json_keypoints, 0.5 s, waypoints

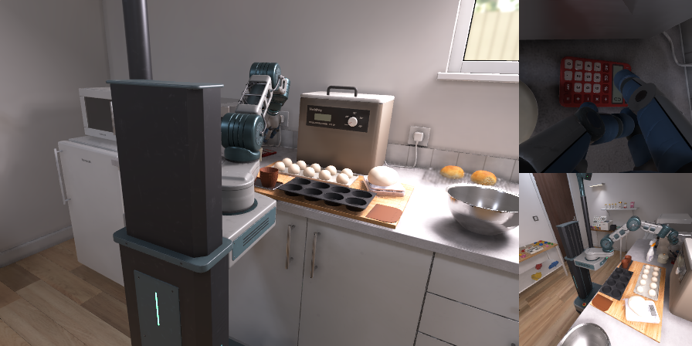R 806 265 965, 44 43 -79, 64 -77 -5, 0, tips 0 24 143, 25 0 168, 0 34 166, -25 0 167. Base. Camera -632 -446 1281, 85 43 -31, 46 -89 2
{"arm": {"points": [752.8, 214.2, 1060.0, 799.8, 272.9, 965.9, 812.6, 257.6, 964.9], "thumb": [0.0, 24.4, 143.0], "index": [25.0, 0.0, 167.5], "middle": [0.0, 34.5, 166.4], "ring": [-25.0, 0.0, 167.5]}, "base": [0.0, 0.0, 0.000]}

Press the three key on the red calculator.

{"arm": {"points": [775.2, 234.8, 1020.0, 809.2, 301.6, 925.6, 824.5, 288.8, 924.3], "thumb": [0.0, 26.2, 141.3], "index": [25.4, 0.0, 167.8], "middle": [0.0, 31.9, 165.8], "ring": [-25.4, 0.0, 167.8]}}
